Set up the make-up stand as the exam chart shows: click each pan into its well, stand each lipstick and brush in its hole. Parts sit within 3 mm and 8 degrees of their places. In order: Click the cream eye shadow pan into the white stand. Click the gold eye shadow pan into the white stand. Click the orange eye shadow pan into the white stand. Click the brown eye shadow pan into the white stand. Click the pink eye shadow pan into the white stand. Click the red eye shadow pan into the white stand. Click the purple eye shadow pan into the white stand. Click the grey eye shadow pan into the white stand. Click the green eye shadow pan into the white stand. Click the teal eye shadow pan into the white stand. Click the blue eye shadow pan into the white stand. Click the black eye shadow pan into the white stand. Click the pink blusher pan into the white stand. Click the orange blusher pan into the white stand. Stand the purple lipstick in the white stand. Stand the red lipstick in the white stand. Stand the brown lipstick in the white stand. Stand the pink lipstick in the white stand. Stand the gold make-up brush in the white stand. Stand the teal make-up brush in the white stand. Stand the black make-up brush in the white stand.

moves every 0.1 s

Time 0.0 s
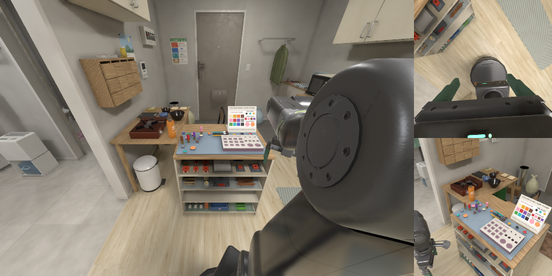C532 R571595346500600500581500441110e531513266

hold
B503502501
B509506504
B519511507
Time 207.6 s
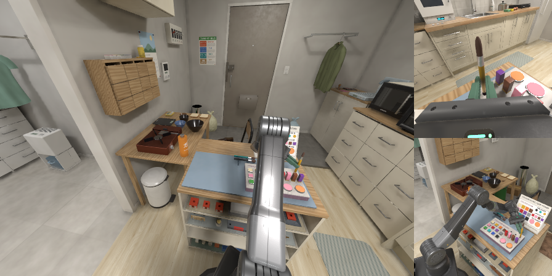C532 R629635391568541440434500425010e559560358

R500505499
R500506499
R500506499
R500505499
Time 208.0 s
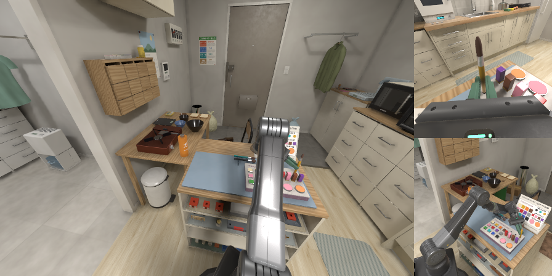C532 R629638391568541439434500425010e559561359

R500505499
hold
hold
hold
R500505498
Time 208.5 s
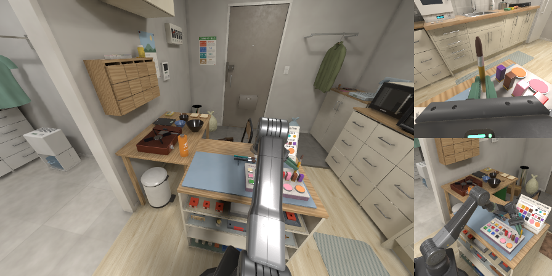C532 R629639391568541440434500425010e559562359

R500510498
R500510499499501500500
R500508499499501500510
R500505499500500500509
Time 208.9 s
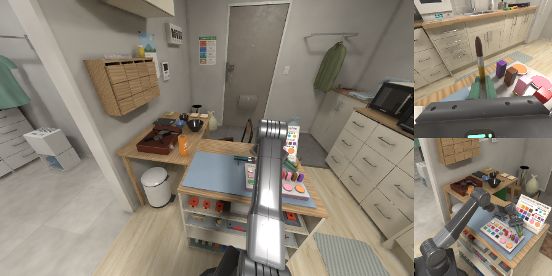C532 R629644391568540439433499426010e560565361

hold
hold
hold
hold
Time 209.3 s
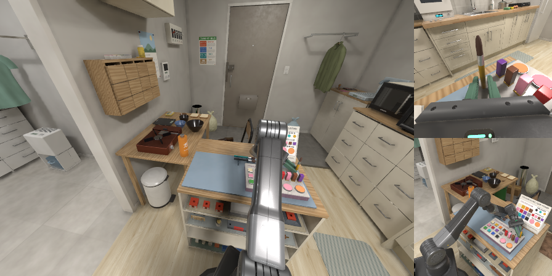C532 R629644391568540439433499425019e560565361

hold
hold
R495496503
R490494507
R481492514501499502500
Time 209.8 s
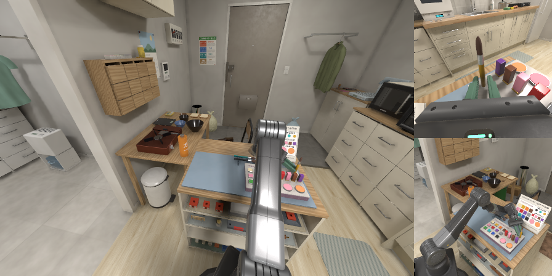C532 R627643392568540439434499425019e558565361

R474493520503499506503
R471496521507497514500
R472501520511495521500
R471503519513494525500
